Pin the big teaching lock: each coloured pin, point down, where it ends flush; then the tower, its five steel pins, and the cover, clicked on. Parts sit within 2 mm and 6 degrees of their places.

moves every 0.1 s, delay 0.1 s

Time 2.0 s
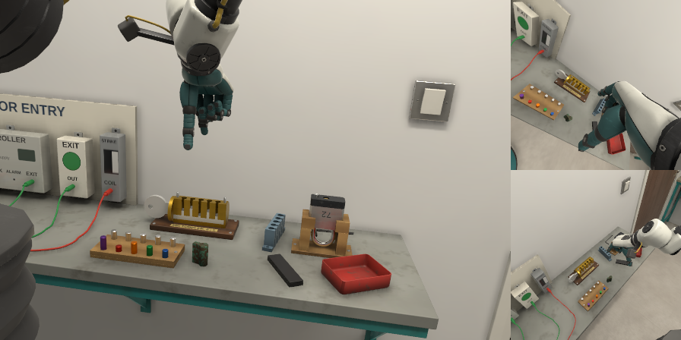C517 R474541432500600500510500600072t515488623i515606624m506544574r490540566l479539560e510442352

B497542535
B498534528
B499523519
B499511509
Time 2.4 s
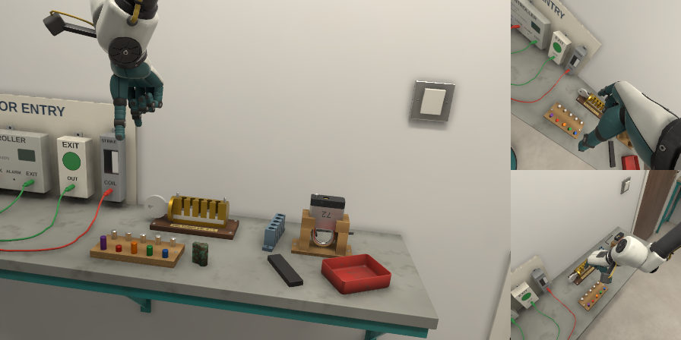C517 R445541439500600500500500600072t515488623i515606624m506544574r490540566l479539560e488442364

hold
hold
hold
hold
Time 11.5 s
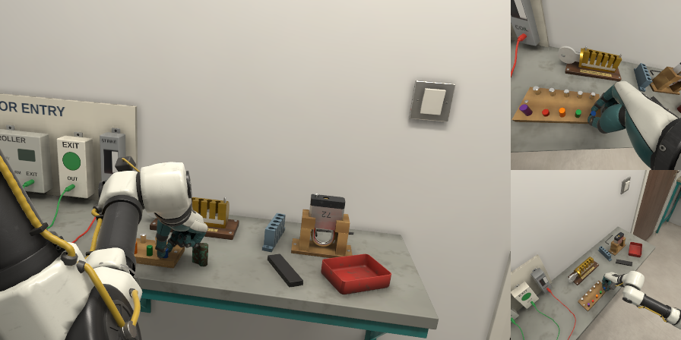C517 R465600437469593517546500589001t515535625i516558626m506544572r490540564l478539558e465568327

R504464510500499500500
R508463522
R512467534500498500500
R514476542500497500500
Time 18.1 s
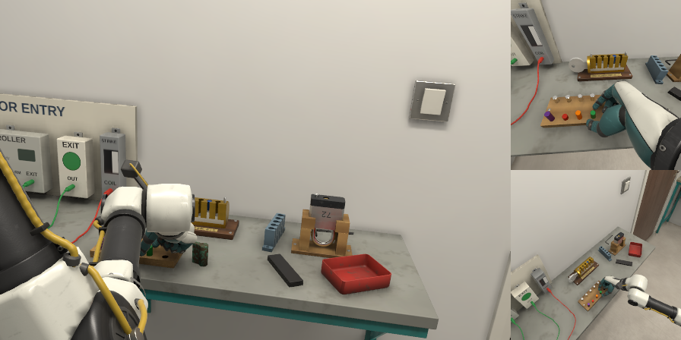C517 R457600437447580528547500588013t515527625i515566626m506544574r490540566l479539559e468566321

hold
hold
Rt500507500i500493500
hold
Rt500506499i501492499
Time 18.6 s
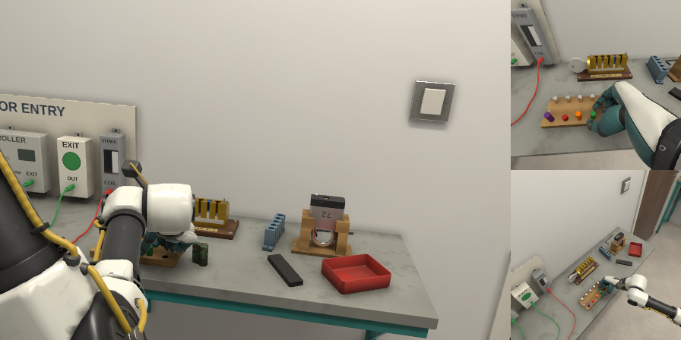C517 R457600438447580528547500588011t515529625i515565626m506544574r490540566l479539559e468566322

Rt500506499i501492499
Rt500505500
Rt500504499i500496499m500499499
R499495501i501496498m500499497r500500498l500500498
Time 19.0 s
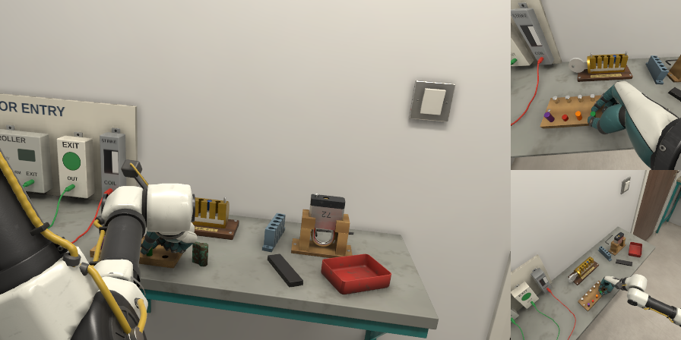C517 R457600438447580528547500588002t515534625i516558626m506544574r490540566l479539559e468566322

R499487501t501504498r500500497
R499476503m500500497l501500497
R500467506500499500500m500500497r500501498
R502463516500498500500
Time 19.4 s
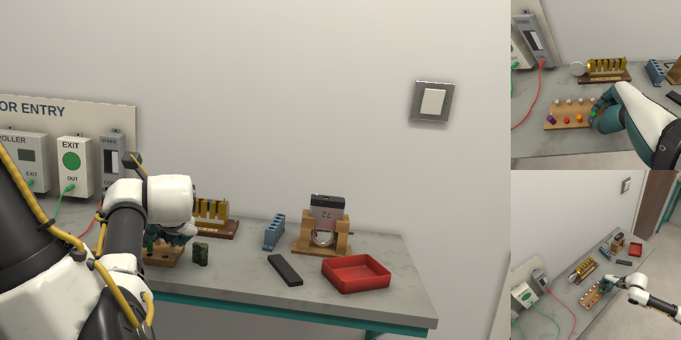C517 R457595438447580528547500588001t515534624i516558625m506543571r491540563l479539557e471565322

R505465529500498500500
R507472540500498500500m500500499r499500499l500501499
R509480546500497500500
R509486547500497500500
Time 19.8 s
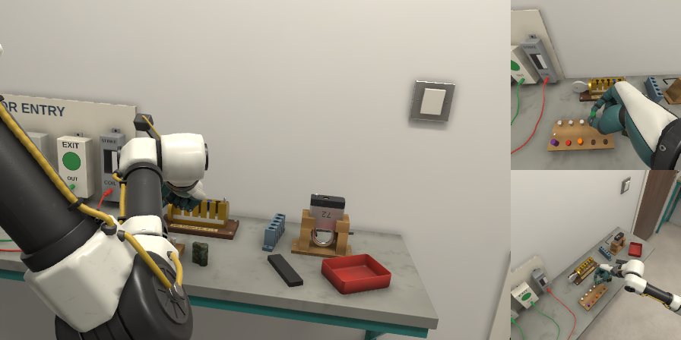C517 R460581449446580526544500590001t515534624i516558625m507543569r490541562l479540556e475562335

R509489547500498500500
R508492545500498499500
R507496539
R505501531
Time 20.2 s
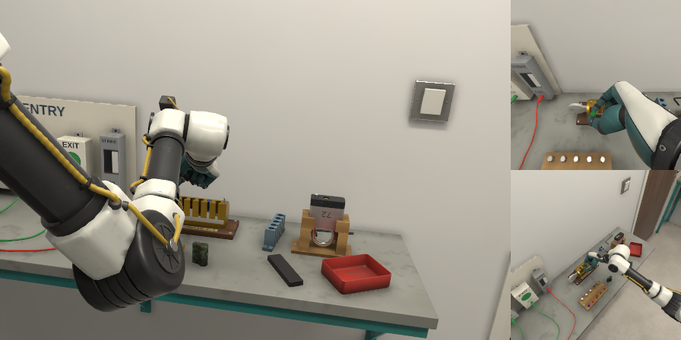C517 R464577469445580524540501592001t515534624i516558625m507544569r490541561l479540555e469561358

R504507523
R503510514
R501510506
R499507501
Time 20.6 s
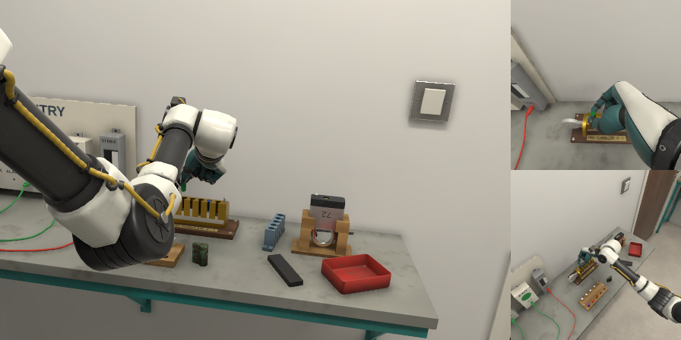C517 R467580480445580523540501592001t515534624i516558625m507544569r490541561l479540555e464557369

R499502499
hold
hold
hold
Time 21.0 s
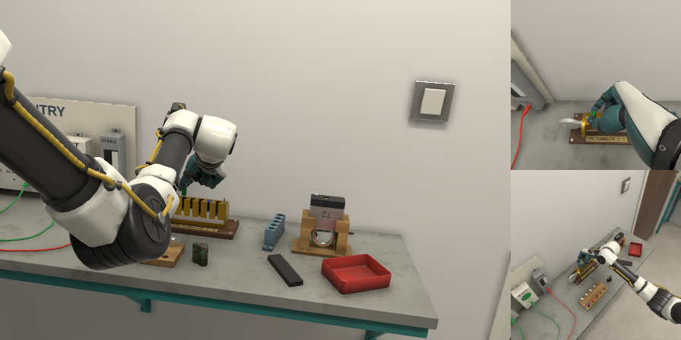C517 R467582481445580524540500592001t515534624i516558625m507544569r490541561l479540555e463558370

hold
hold
R499497498
hold
R499498498
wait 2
R500499499
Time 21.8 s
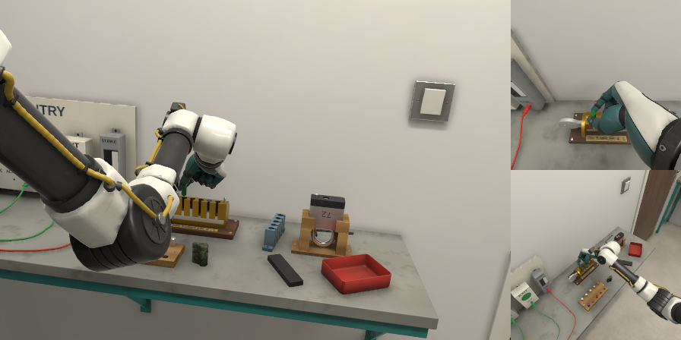C517 R467582481445580524540500591001t515534624i516558625m507544569r490541561l479540555e463558369

R500502499
R499508499
R499513498
R499509498
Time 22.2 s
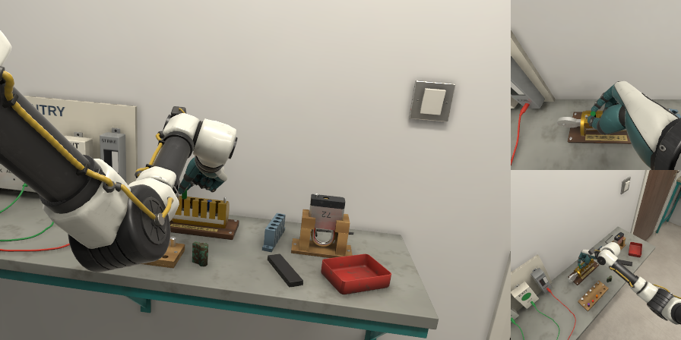C517 R467585481445580524540501591001t515534624i516558625m507544569r490541561l479540555e463558369

hold
hold
hold
Rt501502500i500498500
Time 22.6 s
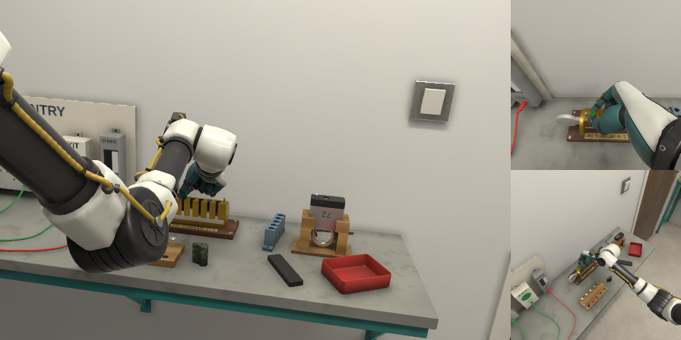C517 R467587480445580524540500591001t515534624i516558625m507544569r490541561l479540555e463559369

R499497500t501500500i500499500
R499495500t500498500i500502500
R499494499t500496500i500504500
R499490498t499494500i499508500m500500502r500500501l500500501
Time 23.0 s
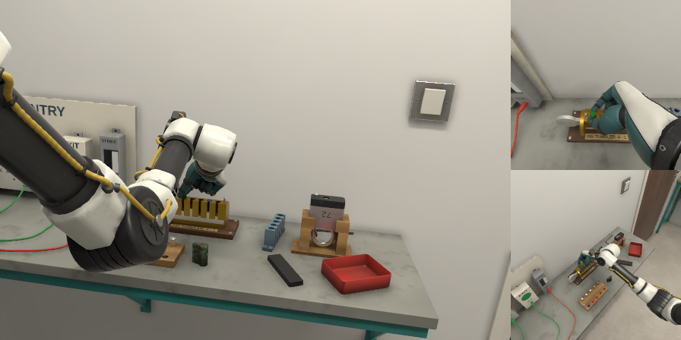C517 R467586481445580524540500591004t516533624i516559626m507543569r490541561l479540555e463558369

R497486495t499496500i499506500r500500502l500499502
R493484483m500500502l500499503
R488485470500501500500m500500502r500500502
R483492459500502500500m500500502r500500502
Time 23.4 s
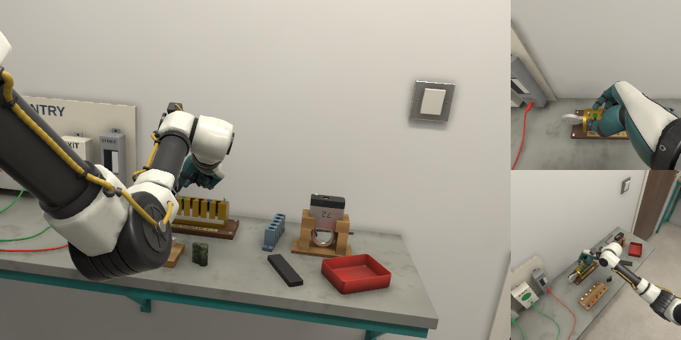C517 R466581476446580524541500591011t515528624i515565626m507543571r490541563l478539558e464559366

R480499454500502500500m500500502r500500502l501500501
R480504452500502501500m500500502l501500501
R480507453500502501500r500500501
R480511454500502501500
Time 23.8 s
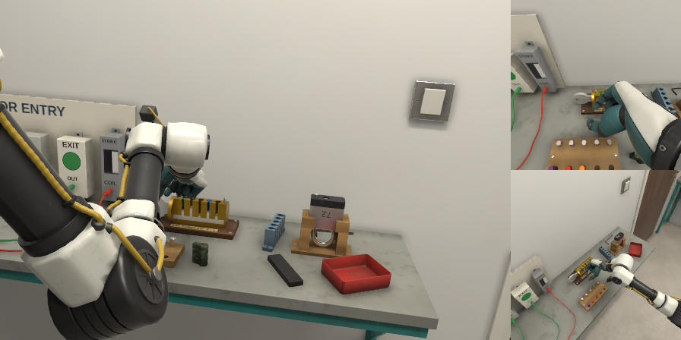C517 R457581457446580526544500590012t515528624i515566626m507543573r490541565l479539559e467565347

R481515457
R485520466500501500500
R489524476500501500500
R493525487
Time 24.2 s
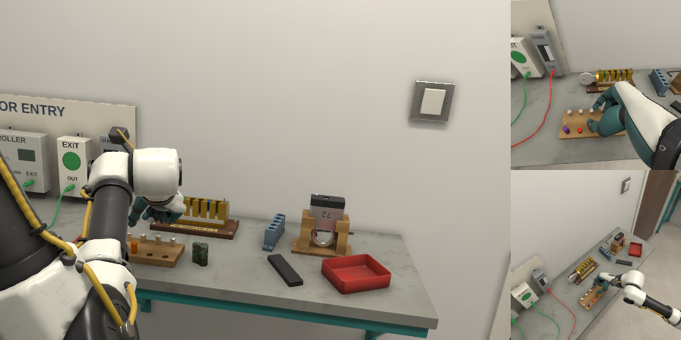C517 R450589441447580528547500588012t515528624i515566626m507543574r490541566l479539559e464568328

R497524495
R499518500
R499512500
R499505500
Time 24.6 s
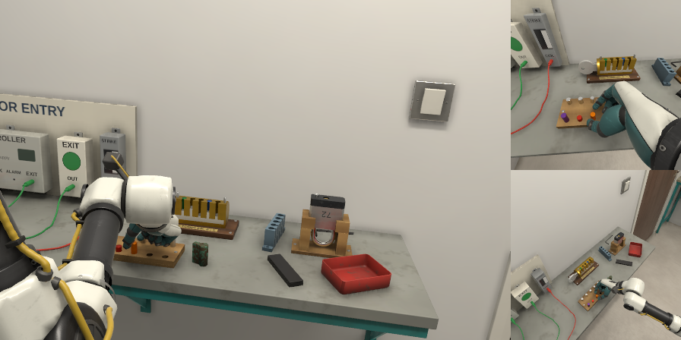C517 R449598439447580528547500588012t515528624i515566626m507543574r490541566l479539559e460570323

hold
hold
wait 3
R499499502
hold
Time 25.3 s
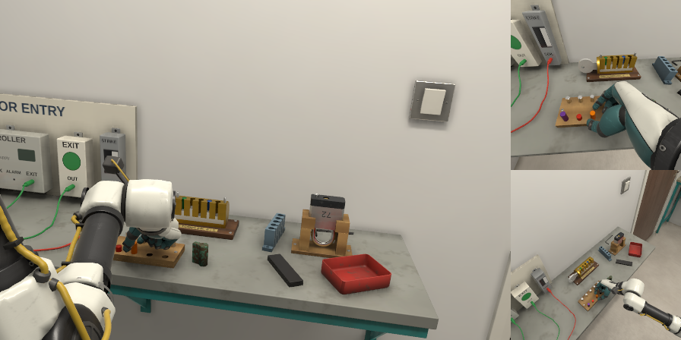C517 R449599438447580528547500588012t515528624i515566626m507543574r490541566l479539559e459570323

hold
hold
Rt500505500i500494500
hold
Rt500505500i500494500
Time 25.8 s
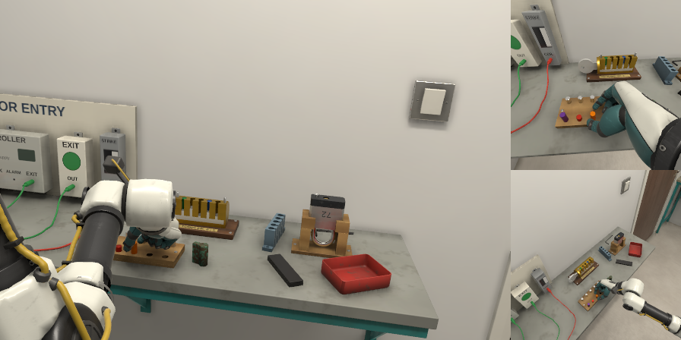C517 R449599439447580528547500588010t515529624i515565626m507543574r490541566l479539559e459571323

Rt500505500i501494500
Rt500505500i501494500
Rt500501499i500497499
Rt501504498i501494498m500500499r500500499l500500499
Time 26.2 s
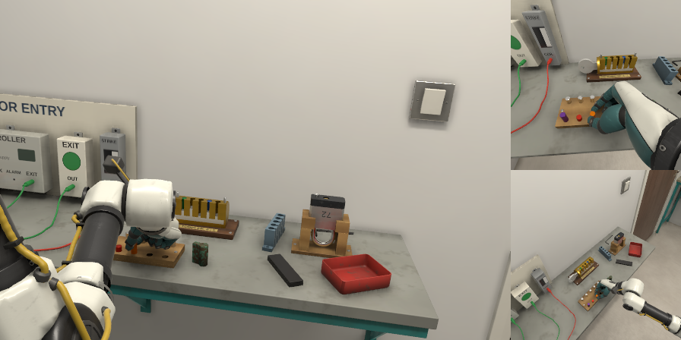C517 R449599439447580528547500588002t515534625i516558626m507543574r490541566l479539559e459571323

Ri501495498m500500497r500500497l500500498
R499494500t501507499i501495499l500500497
R499484500m500500497r500500497
R502472503
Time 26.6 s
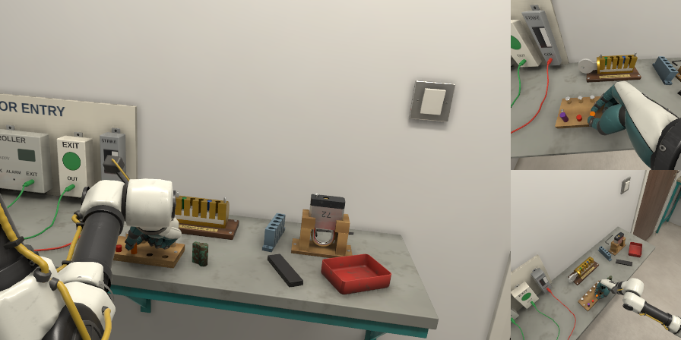C517 R449599439447580528547500588001t515534624i516557626m507543571r490541563l479539557e459570323

R507462509500499500500
R515460519500498500500t500505499i501493498m500500498r500501499l500501499
R525466529500498500500
R532476536500498500500
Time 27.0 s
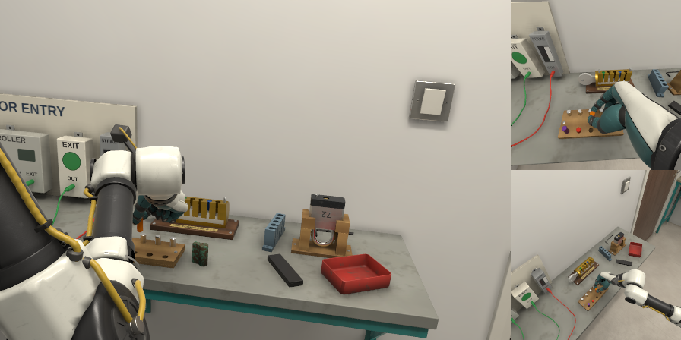C517 R453585443446580527546500589001t515535625i516558626m507544569r490541561l478540556e469566329

R536484540500497500500
R537489541500497500500
R537491541500498500500
R535493540
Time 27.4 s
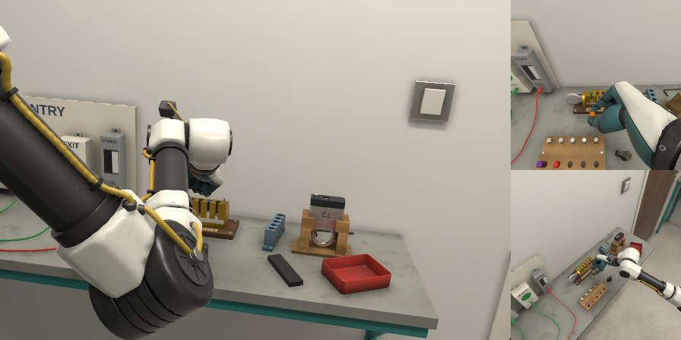C517 R469577459445580525542501591001t515534625i516557626m507544568r490541561l478540555e479558345

R531495536500499499500
R526500529
R521506522
R513511514
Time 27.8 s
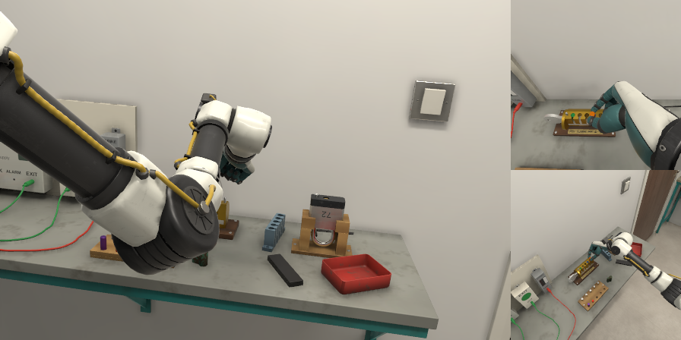C517 R483576474444580523540501592001t515534625i516557626m507544568r490541561l478540555e478552363

R505511506
R501509501
hold
hold
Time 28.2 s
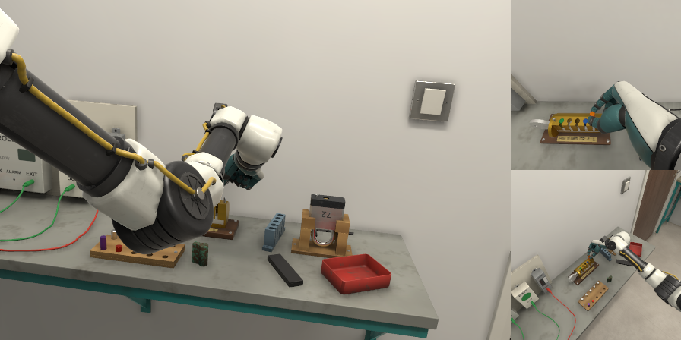C517 R487581478445580524540501592001t515534625i516557626m507544568r490541561l478540555e476550369

hold
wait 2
R498497498
hold
hold
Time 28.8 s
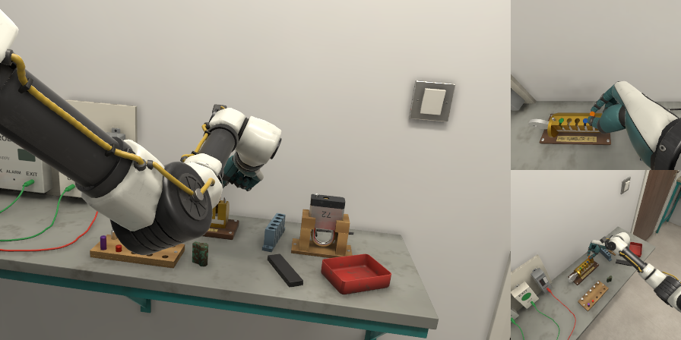C517 R487581478445580524540501592001t515534625i516557626m507544568r490541561l478540555e476550368

Rt501506498i500495498
hold
hold
R499499499
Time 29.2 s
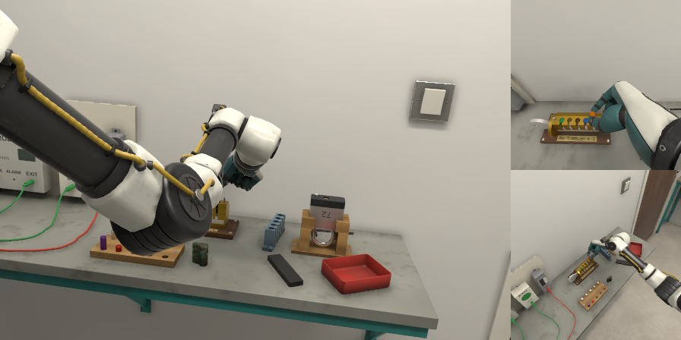C517 R487581478445580524540501592001t515534625i516557626m507544568r490541561l478540555e476550368

R499501498
R499509498
R500516498
R499512499
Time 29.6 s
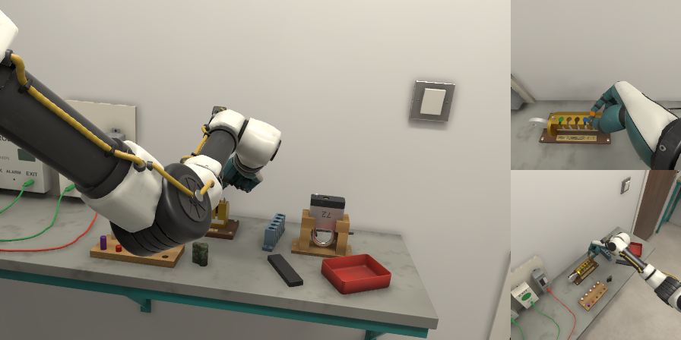C517 R487583478445580524540500592001t515535625i516557626m507544568r490541561l478540555e475551368

R499503499
hold
hold
hold
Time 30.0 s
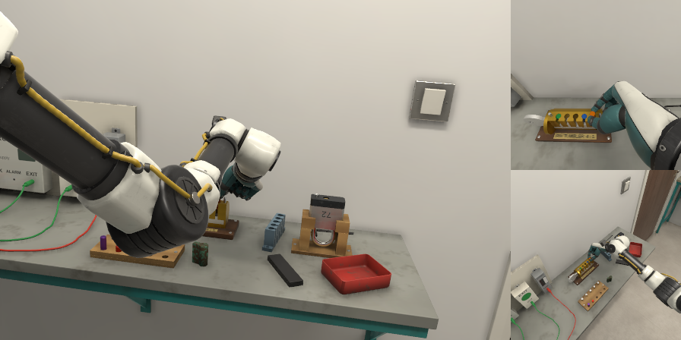C517 R487587478445580524540501592001t515534625i516557626m507544568r490541561l478540555e474551368

Rt501504499i501496499
R499497499t500501500i500499500
R499496499t500499500i500501500
R499493499t500497500i500503500
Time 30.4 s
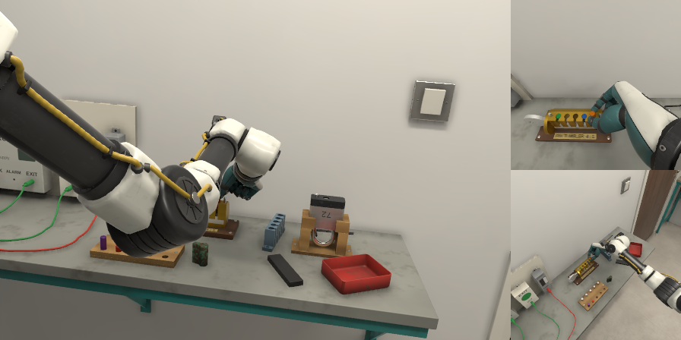C517 R487587478445580524540501592002t515534625i516558626m507544568r490541561l478540555e474551368

R499489498t500495500i499505500
R496485496t500493499i499508499m500500502r500500502l500500502
R485484487t500496499i499506499m500499503l501499503
R473487477500501500500m500499504r500500502
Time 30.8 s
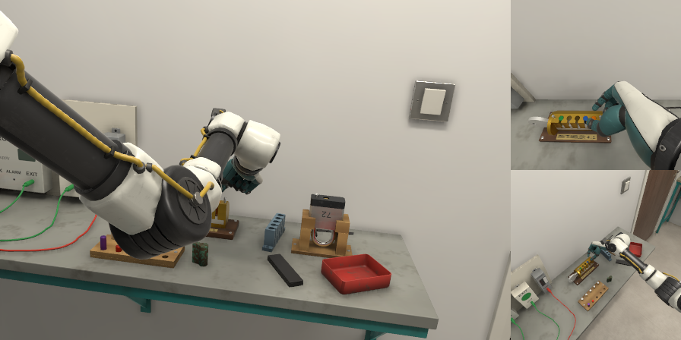C517 R486582477445580524540500591011t515528624i515564625m507543569r490541562l478540556e475551367

R465494469i500501500m499500502r500500502l501499502
R461501466500501500500m499500502r500500502
R459505464500502501500m500501502l500500501
R459506465500502501500i500499500r500499501
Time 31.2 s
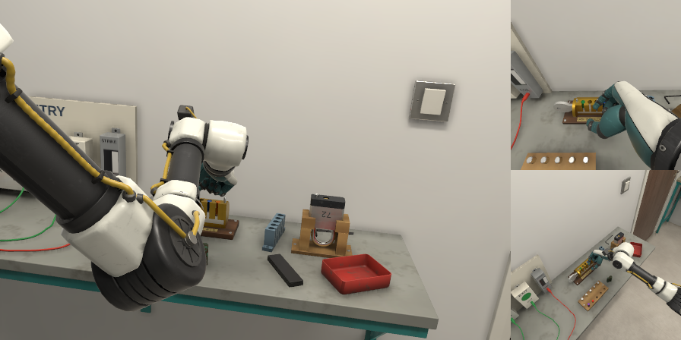C517 R471581464446580525542500591012t515527624i515566625m506543573r490541565l479539559e476558353

R459507466500501500500r500499501
R460508466500501500500
R460511466500501501500
R463514469500501501500
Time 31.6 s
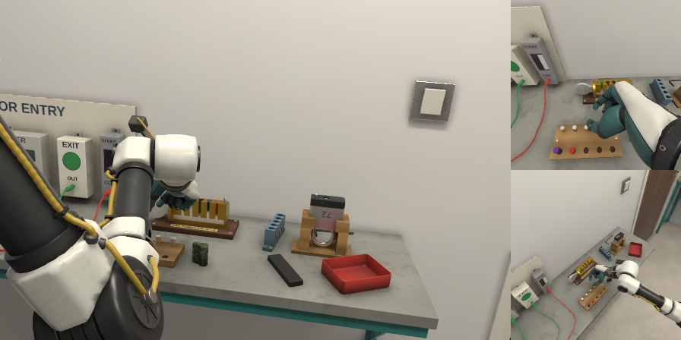C517 R454585450447580527545500589012t515527624i515566625m507544574r490540566l479539559e467567338

R470520475500501500500
R477525481
R486526489
R494525496
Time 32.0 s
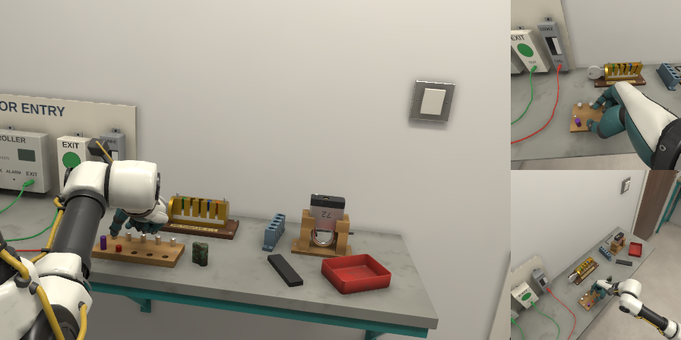C517 R442594440447580528546500589012t515527624i515566625m507544574r490540566l479539559e452573327

R498518500
R499512500
R499506500
hold
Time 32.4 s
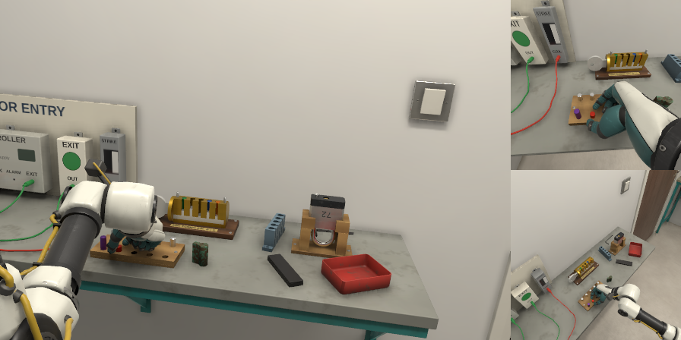C517 R442602440447580528546500589012t515527624i515566625m507544574r490540566l479539559e448574325

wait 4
R500500501
hold
hold
R499499500
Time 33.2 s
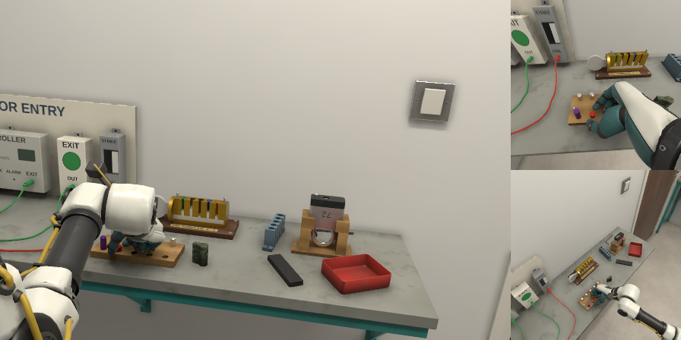C517 R442602440447580528546500589012t515527624i515565625m507544574r490540566l479539559e448574325

hold
Rt500503500i500496500
hold
Ri500496500
Rt500503500i501496500
Ri501496500
Rt499503500i500495500
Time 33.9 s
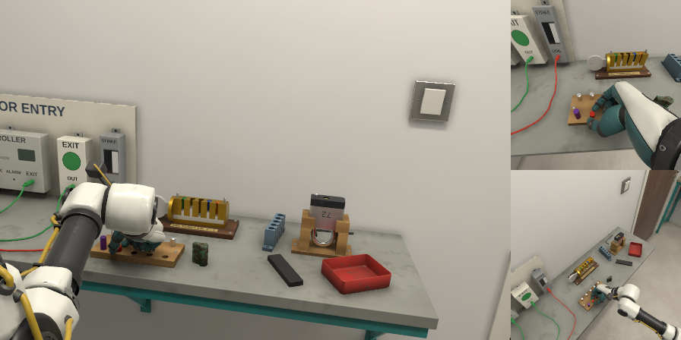C517 R442602440447580528546500589007t515531624i516561625m507544574r490540566l479539559e448574325

Rt500503500i500496500
Ri500495500
Rt501500500i500498499
Rt500504499i501494498m500500498r500500499l500500499
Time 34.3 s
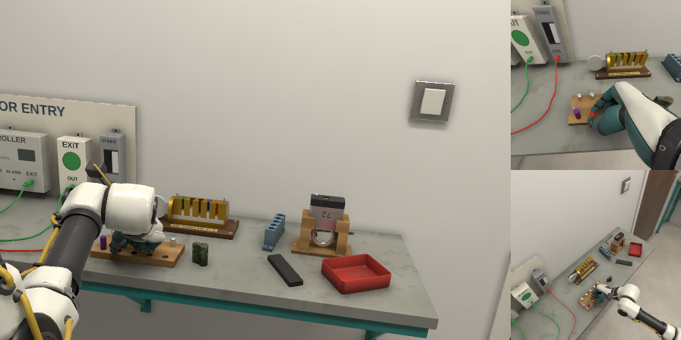C517 R442602440447580528546500589003t515533624i516557626m507544574r490540566l479539559e448574325

R499495500t500504499i501495498m500500497r500500497l500500497
R499486500m500500497
R501474503m500500497r500500497
R505463509m500500497r500501498l501501498
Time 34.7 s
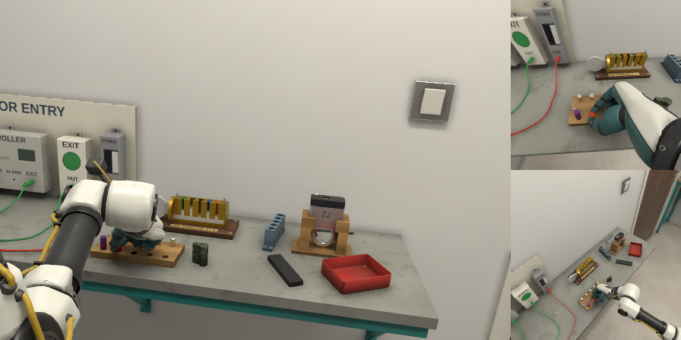C517 R442600440446580528546500589002t515533624i516556625m507544571r490540563l478539557e448574325

R511460518500499500500
R520464529500498500500
R526473537500497500500
R529483541500497500500
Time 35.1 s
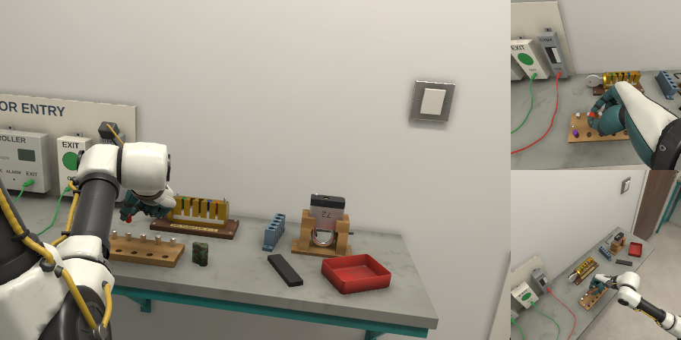C517 R447585447446580527545500589002t515533624i516556625m507544568r490541561l479540555e459571334

R531488544500498500500
R531491543500498500500
R529492540
R526495536501499499500
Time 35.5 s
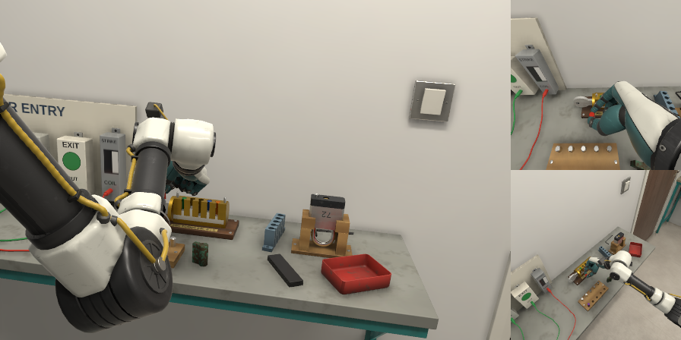C517 R461579465445579525541501591002t515533624i516556625m507544568r490541561l479540555e468563353

R521500530501499499500t501505499r500500499
R516507523t501506499i501495499m500500499l500500499
R510511514r500501498
R504511506i501494498m500500499
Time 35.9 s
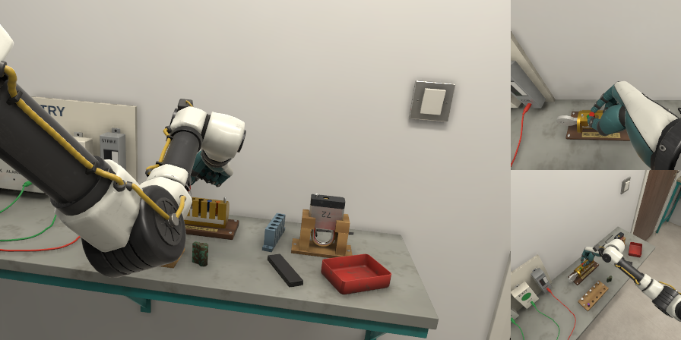C517 R471580478444579524539500592002t515533624i516556626m507544568r490541561l479540555e468557367

R501507501t500504499i500495498
Rr499500500
hold
Rr500499501
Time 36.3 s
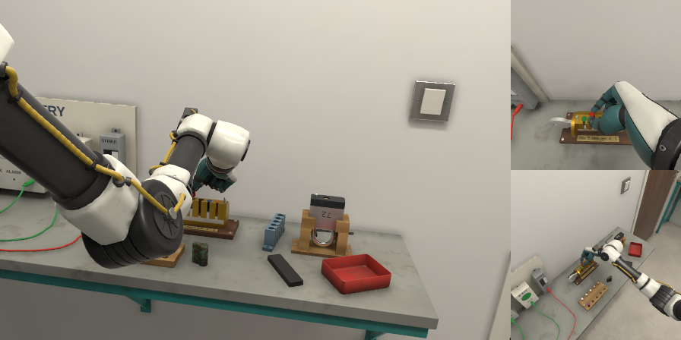C517 R473584480445580524540500592002t515533624i516556626m507544567r490542559l479540554e467556369

R498499499t501504499i501496499m500500501l500500501
hold
hold
R499498498
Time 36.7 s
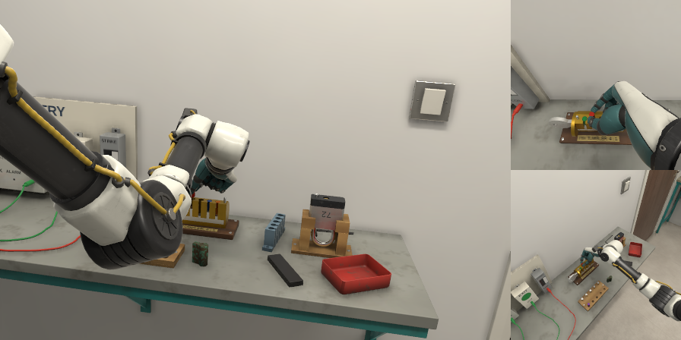C517 R473584480445580524540500592002t515533624i516557626m507544568r490541560l478540555e467556369

R498497497
hold
R499498499
hold
hold
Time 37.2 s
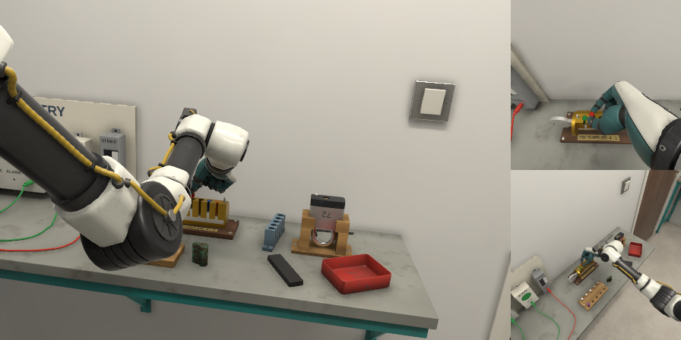C517 R473584480445580524540500592002t515533624i516557626m507544568r490541560l478540555e467557368

R499499499
R500501499
R500503499
R499505499
R499504499
